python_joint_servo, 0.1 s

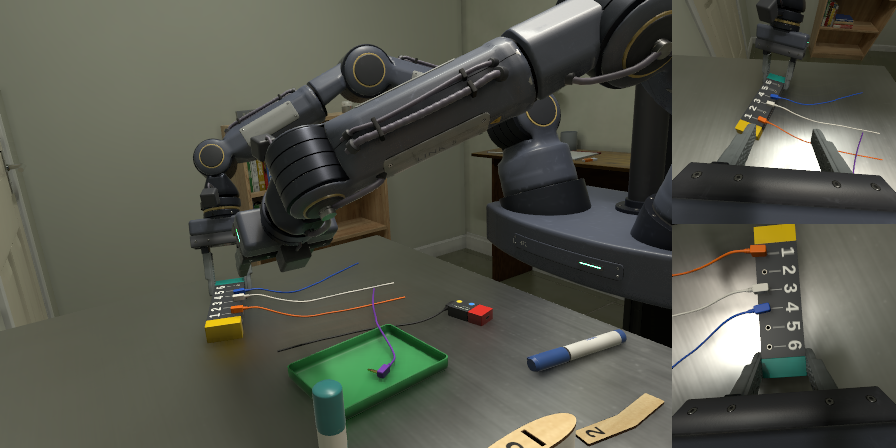R joints 7 67 -14 43 16 66 87, 676 -249 17, 10 36 -93, 96 -27 0, 50. L joints -3 68 12 49 24 61 86, 650 -49 118, 0 -79 -62, -100 0 0, 70. Torso joints 538. Camera 810 555 329, -38 -89 -27, -91 41 -9
right.servo_j([0.120, 1.165, -0.240, 0.757, 0.282, 1.145, 1.510])
right.gripper.move(0.050)
left.servo_j([-0.050, 1.181, 0.204, 0.859, 0.414, 1.070, 1.500])
left.gripper.move(0.070)
torso.move(0.538)

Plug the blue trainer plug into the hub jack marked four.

right.servo_j([0.108, 1.133, -0.255, 0.831, 0.300, 1.074, 1.581])
right.gripper.move(0.040)
left.servo_j([-0.050, 1.182, 0.203, 0.856, 0.414, 1.072, 1.501])
